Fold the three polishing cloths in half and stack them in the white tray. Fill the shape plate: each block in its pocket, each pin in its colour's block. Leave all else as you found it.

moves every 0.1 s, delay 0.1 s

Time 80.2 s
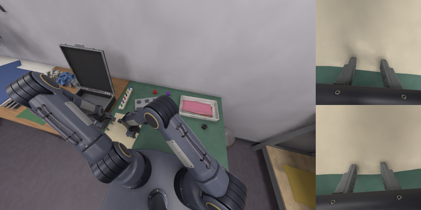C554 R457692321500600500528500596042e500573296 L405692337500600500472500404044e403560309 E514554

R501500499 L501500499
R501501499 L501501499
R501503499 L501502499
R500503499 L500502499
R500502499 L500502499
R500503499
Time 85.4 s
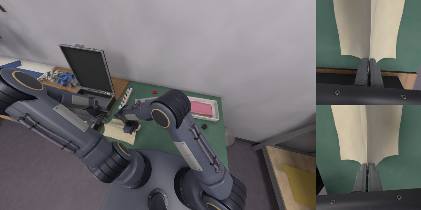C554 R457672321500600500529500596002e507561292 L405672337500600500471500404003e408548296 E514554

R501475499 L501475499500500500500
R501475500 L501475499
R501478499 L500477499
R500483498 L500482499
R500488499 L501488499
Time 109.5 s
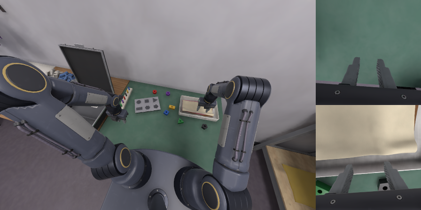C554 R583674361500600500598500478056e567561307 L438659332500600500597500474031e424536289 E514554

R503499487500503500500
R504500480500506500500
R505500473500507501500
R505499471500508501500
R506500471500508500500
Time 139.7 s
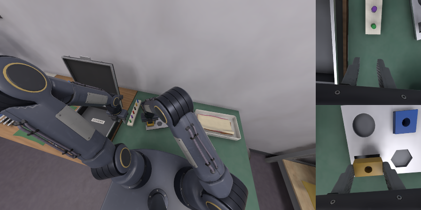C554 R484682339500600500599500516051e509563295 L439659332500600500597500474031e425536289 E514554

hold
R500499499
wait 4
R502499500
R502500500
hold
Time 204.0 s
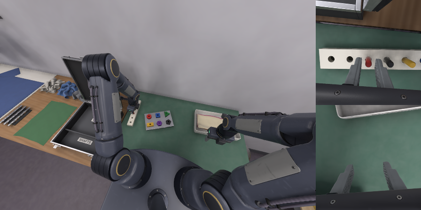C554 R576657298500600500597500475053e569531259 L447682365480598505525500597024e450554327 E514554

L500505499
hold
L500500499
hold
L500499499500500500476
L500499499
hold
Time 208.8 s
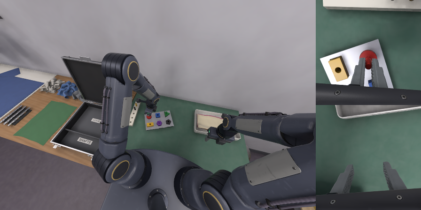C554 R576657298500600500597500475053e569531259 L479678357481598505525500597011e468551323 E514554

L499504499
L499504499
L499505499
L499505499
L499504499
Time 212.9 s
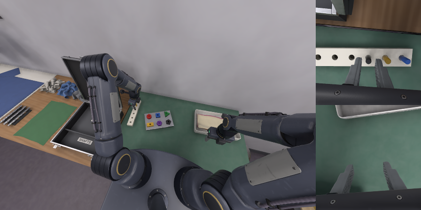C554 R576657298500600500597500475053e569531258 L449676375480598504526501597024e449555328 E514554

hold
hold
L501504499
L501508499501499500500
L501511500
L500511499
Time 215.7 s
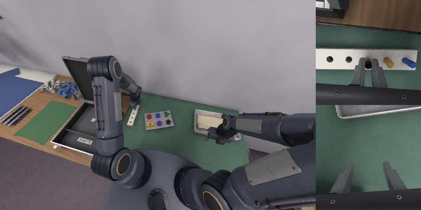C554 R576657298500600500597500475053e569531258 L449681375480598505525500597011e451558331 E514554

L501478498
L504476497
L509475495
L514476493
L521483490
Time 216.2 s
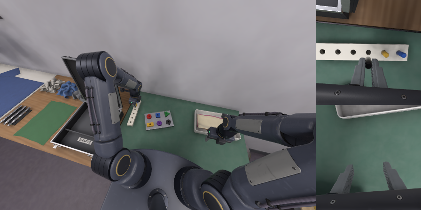C554 R576657298500600500597500475053e569531259 L452669374480598506525500597011e449551325 E514554

L528491487499501499500
L531497485e511497497
L532499485500500500500e513498498
L531500485
L531500485
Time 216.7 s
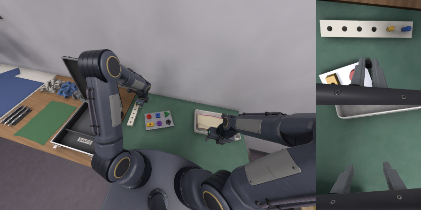C554 R576657298500600500597500475053e569531259 L467666367481598505526500597011e455547321 E514554

L531499486
L531499486
L530500485
L530500485
L531499485
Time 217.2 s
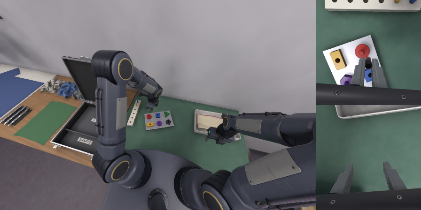C554 R576657298500600500597500475053e568531259 L484666359481598505526500597011e465547319 E514554

L530499486
L530500486
L531500486
L531499485
L531499485e516504497
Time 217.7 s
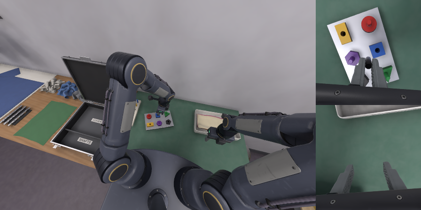C554 R576657298500600500597500475053e568531259 L501666352481598505526500597011e475547316 E514554

L531499485
L529501487
L522508490
L514515493
L508518495
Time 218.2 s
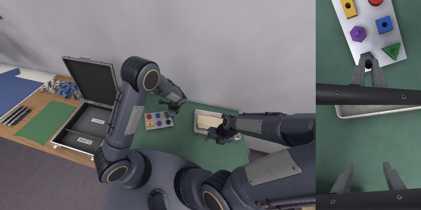C554 R576657298500600500597500475053e568531259 L515668345480598505526500597011e485550314 E514554

L505517496500500499500
L502513498
L500509499
L499504500
L499501500
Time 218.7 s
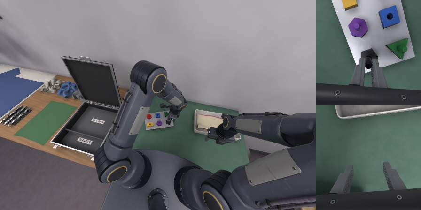C554 R576657298500600500597500475053e568531259 L518675344481598505526500597011e490554316 E514554

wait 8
L499500499
hold
hold
L499501499
L499502499
L499503500
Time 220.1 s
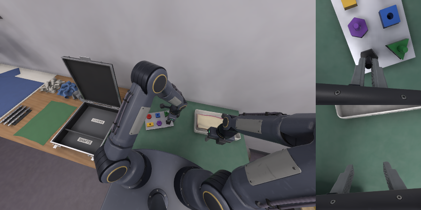C554 R576657298500600500597500475053e568531259 L517677344481598505526500597011e490555316 E514554

L499503500
L499504499
L499504499
L499505499
L499505499
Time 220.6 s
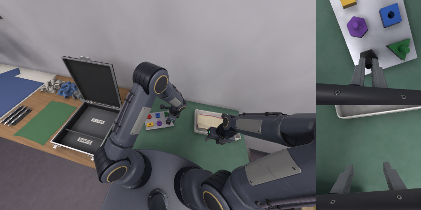C554 R576657298500600500597500475053e568531259 L517679344481598505526500597011e491556317 E514554

L499504499
L499504499
L499504499
L499505499
L499505499
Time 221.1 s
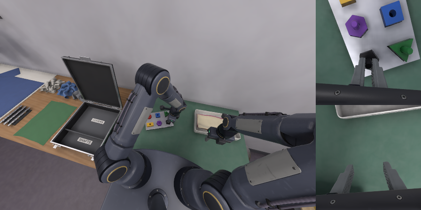C554 R576657298500600500597500475053e568531259 L518681344481598505526500597011e493558318 E514554

L498504499
L498503499
L499499499
hold
hold
hold
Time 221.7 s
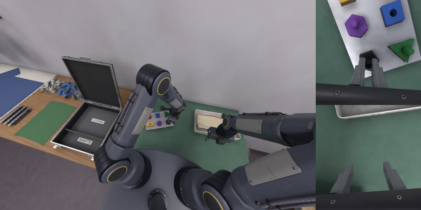C554 R576657298500600500597500475053e568531259 L518682344481598505526500597011e494559318 E514554

hold
hold
L499500499500500500513
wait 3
L499499500
hold
hold
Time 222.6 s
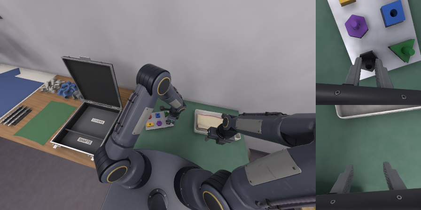C554 R576657298500600500597500475053e568531259 L517682344481598505526500597024e494559318 E514554

hold
L499497499
L499493499
L499488499
L499482499
L495479502
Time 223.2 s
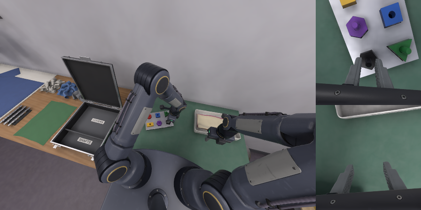C554 R576657298500600500597500475053e568531259 L517680344481598505526500597024e492557317 E514554

L485480508
L475485514500499501500
L469492517
L466497519
L466500519
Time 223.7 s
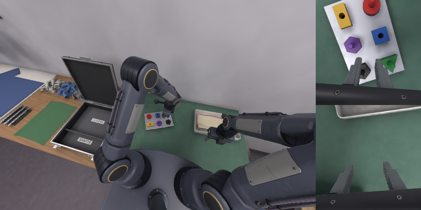C554 R576657298500600500597500475053e568531259 L507671351481598505525500597024e483551317 E514554

L466500519
L466499518e477500510
L466499519
L466500519
L467499519
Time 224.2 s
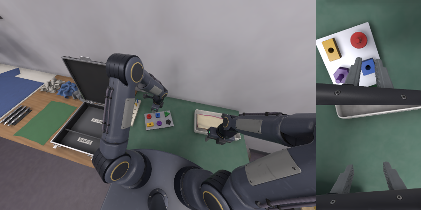C554 R576657298500600500597500475053e569531259 L489672362481598505525500597024e472551322 E514554

L466499519
L466499519
L466499519
L467499519
L466499519
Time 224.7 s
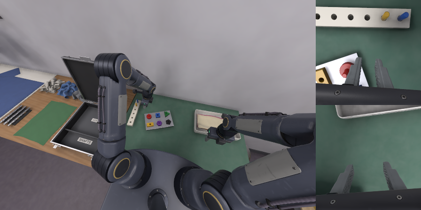C554 R576657298500600500597500475053e569531259 L471671372481598505525500597024e461552325 E514554

L467500518
L469500518e479507507
L471501516
L478506511
L485510508
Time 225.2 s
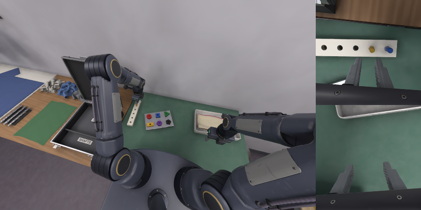C554 R576657298500600500597500475053e569531258 L454672382481598505525500597024e451555329 E514554

L491511505
L494508503
L497503501
hold
hold
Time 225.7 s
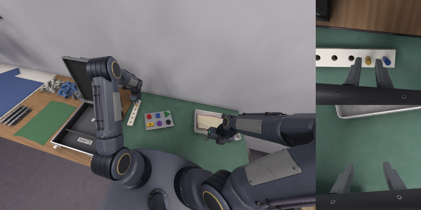C554 R576657298500600500597500475053e569531258 L450676385481598505525500597024e449559332 E514554

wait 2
L501504499500501500500
L502509499
L501511499
L500511499
L500511499
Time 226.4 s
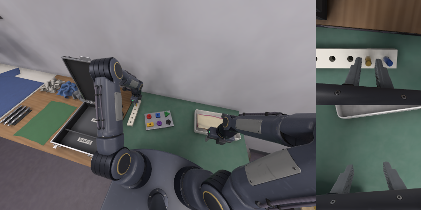C554 R576657298500600500597500475053e569531258 L451680384480598505526500597024e450561334 E514554

L500510499
L500506499
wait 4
L500499499500500500476
hold
hold
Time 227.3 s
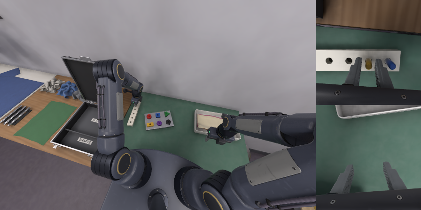C554 R576657298500600500597500475053e569531258 L451684384480598505526500597024e451564336 E514554

hold
hold
hold
hold
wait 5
L500495499
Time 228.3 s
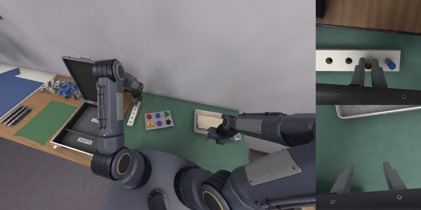C554 R576657298500600500597500475053e569531258 L451684384480598505526500597011e451564336 E514554

L500490499
L500484499
L500480499
L501475498
L503472495
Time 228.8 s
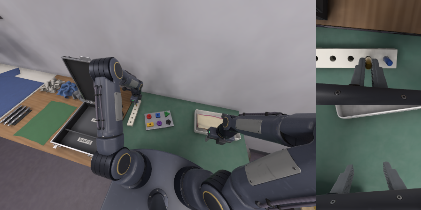C554 R576657298500600500597500475053e569531258 L451678384481598505526500597011e450560333 E514554

L507474489
L511478482500499499500
L516487477
L518495474
L519499472
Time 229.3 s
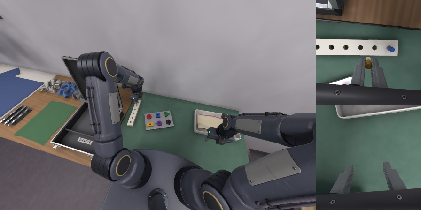C554 R576657298500600500597500475053e569531259 L456666378481598505525500597011e450551324 E514554

L519500471
L519499471e508492490
L519499472e507493490
L519500472e510493491
L518500472e511493491
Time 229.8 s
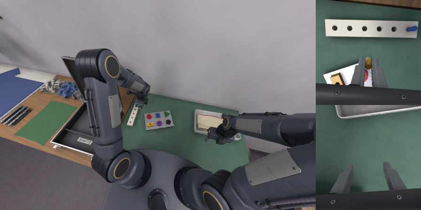C554 R576657298500600500597500475053e569531258 L466666363481598505525500597011e455545318 E514554

L518499472500500500500e511493490
L519499472e511494490
L519499472e512495490
L518501472e513496491
L515507477e515500497
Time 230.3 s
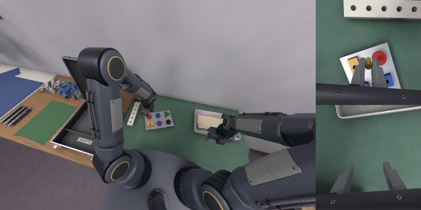C554 R576657298500600500597500475053e569531259 L476666348481598505525500597011e462542312 E514554

L512514482e518504503
L507518488e518508507
L504518492e516509508
L502514495e512508508
L501510498e509507506
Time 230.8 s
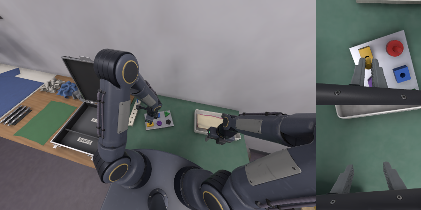C554 R576657298500600500597500475053e568531259 L482673339481598505525500597011e471544314 E514554

L500505499e504504504
hold
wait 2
L499500500
hold
L499500500
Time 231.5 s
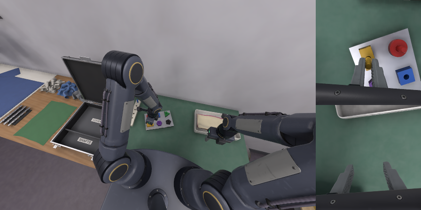C554 R576657298500600500597500475053e568531259 L482676339481598505525500597011e473546315 E514554

hold
L500501499
L500502499
L499503500
L499503500
L500504499
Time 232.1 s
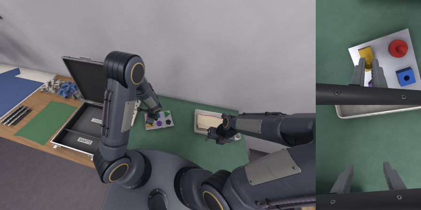C554 R576657298500600500597500475053e568531259 L482677339481598505525500597011e474547316 E514554

L500505499
L499505499
L499504499
L499504499
L500504500
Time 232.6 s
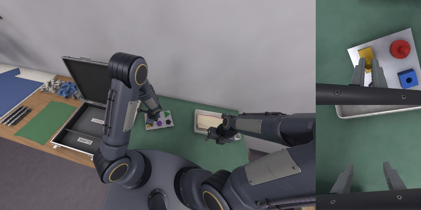C554 R576657298500600500597500475053e568531259 L482680339481598505525500597011e476548317 E514554

L500504500
L499504499
L499504499
L500504499
L500503499
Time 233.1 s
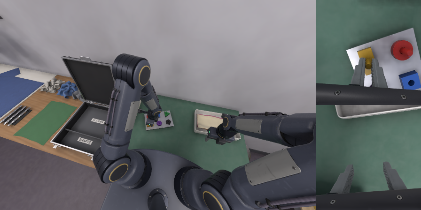C554 R576657298500600500597500475053e568531259 L482683339481598505525500597011e478550319 E514554

L500499499
hold
hold
L499500499
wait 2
L500500500500500500513
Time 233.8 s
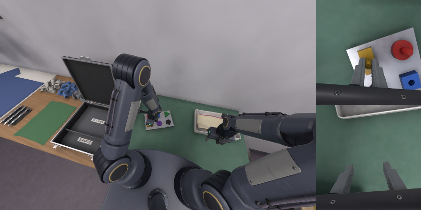C554 R576657298500600500597500475053e568531259 L482683339481598505525500597011e478550319 E514554

hold
hold
hold
hold
L499499499
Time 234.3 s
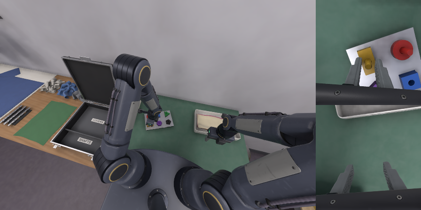C554 R576657298500600500597500475053e568531259 L482683339481598505525500597024e478550319 E514554

hold
hold
L500498499
L500493499
L499486499
L498480500
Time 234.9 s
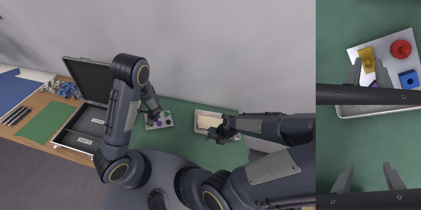C554 R576657298500600500597500475053e568531259 L482681339481598505525500597024e477549318 E514554

L496478506
L490482516500500501500
L485486526
L483493530
L482498532
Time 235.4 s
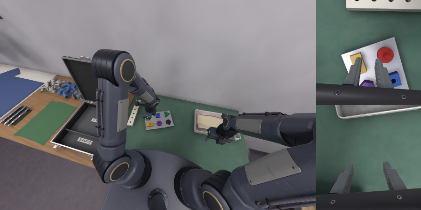C554 R576657298500600500597500475053e568531259 L478671348481598505525500597024e467545316 E514554

L481500533
L481500532
L481499532
L482499532
L482499532
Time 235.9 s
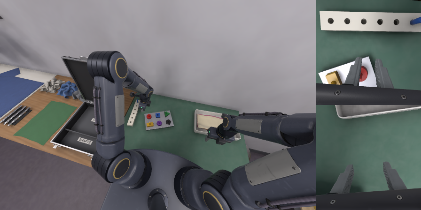C554 R576657298500600500597500475053e569531259 L468671366481598505525500597024e459549322 E514554

L482499532e486513513
L482499532e486513513
L482500532
L482499533
L483501530
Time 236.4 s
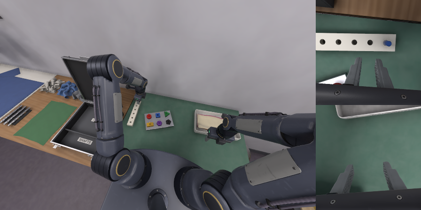C554 R576657298500600500597500475053e569531258 L458671384481598505525500597024e453556329 E514554

L486506523
L490510516
L494511511
L496508506
L499504502
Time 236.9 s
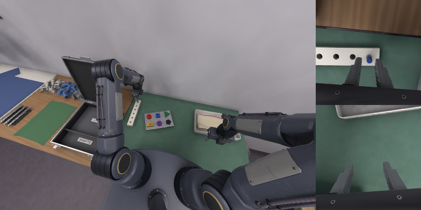C554 R576657298500600500597500475053e569531258 L453676394481598505525500597024e450564335 E514554

hold
L500499499
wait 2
L501503499
L501508499
L500511499
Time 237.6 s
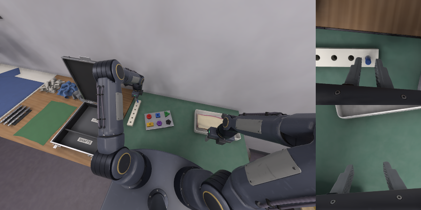C554 R576657298500600500597500475053e569531258 L453677394481598505525500597024e450565336 E514554

L500512499
L500511499
L500509499
L500505499
hold
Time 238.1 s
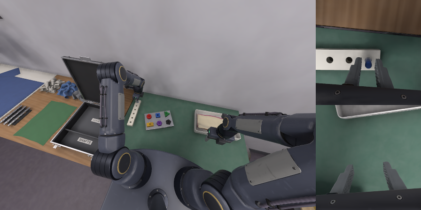C554 R576657298500600500597500475053e569531258 L453683394480598505525500597024e452569339 E514554

hold
L500499499500500500476
hold
hold
hold
hold
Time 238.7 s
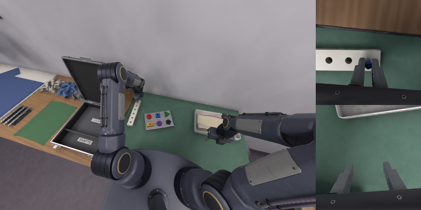C554 R576657298500600500597500475053e569531258 L453684394480598505525500597012e452569339 E514554

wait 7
L499495499
L499490499
L500484499
L501480499
L502474498
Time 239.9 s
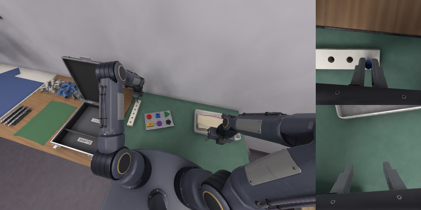C554 R576657298500600500597500475053e569531258 L453680394481598505525500597011e451567337 E514554

L504471495
L510475491
L517481486e502485488
L523489482
L525496479
